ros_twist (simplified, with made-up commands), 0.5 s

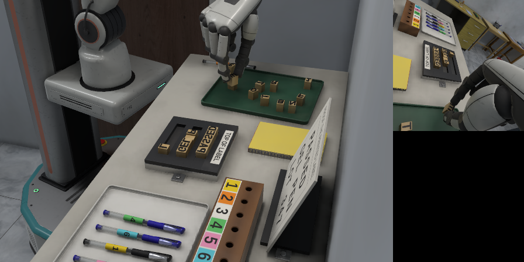R 540 -89 89, -4 -6 -100, -28 -96 7, 2, tips 30 47 178, 30 84 179, 7 57 90, -14 54 83, -30 54 78. Camera 1029 -981 598, -46 70 -55, 84 54 -2

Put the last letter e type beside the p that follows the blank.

twist: {linear: {x: 0.008, y: -0.089, z: 0.009}, angular: {x: 0.00, y: 0.00, z: 1.58}}
gripper: {position: 0.000}
thumb: {thumb_x: 0.000, thumb_y: 0.000, thumb_z: 0.000}
index: {index_x: 0.000, index_y: 0.000, index_z: 0.000}
middle: {middle_x: 0.000, middle_y: 0.000, middle_z: 0.000}
ring: {ring_x: 0.000, ring_y: 0.000, ring_z: 0.000}
little: {little_x: 0.000, little_y: 0.000, little_z: 0.000}
